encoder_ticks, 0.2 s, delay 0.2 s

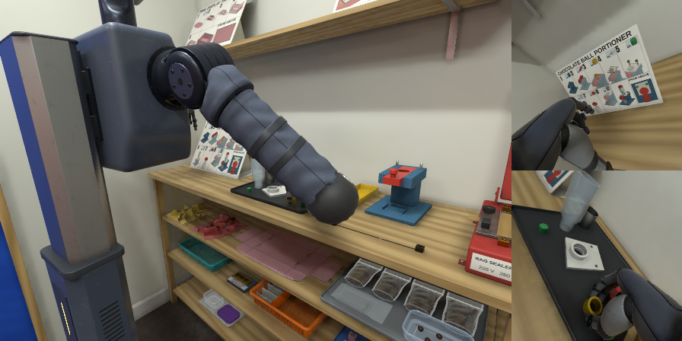R joints 14 46 -34 121 30 -67 28, 463 -197 24, 0 0 -100, 94 34 0, 24, tips 15 26 124, 24 65 125, 6 65 125, -9 40 63, -21 39 57. L joints 53 69 -39 130 54 -97 65, 470 318 249, 0 0 -100, -95 -31 -1, 72, tips 15 12 123, 15 -105 123, 6 -44 74, -10 -40 66, -21 -39 60. Torso joints 764. Base. Camera -290 -613 348, 77 58 -25, 59 -81 -4
2206,2574,1661,3419,2389,1290,2364,24,15,26,124,24,65,125,6,65,125,-9,40,63,-21,39,57,2650,2831,1603,3529,2666,949,2790,72,15,12,123,15,-105,123,6,-44,74,-10,-40,66,-21,-39,60,764,0,0,2048

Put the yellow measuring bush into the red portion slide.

2226,2586,1674,3443,2418,1257,2367,9,17,46,119,22,54,122,6,55,122,-10,40,59,-20,40,54,2650,2831,1603,3529,2665,949,2790,72,15,13,122,15,-105,123,6,-44,73,-10,-40,66,-21,-39,60,764,0,0,2048
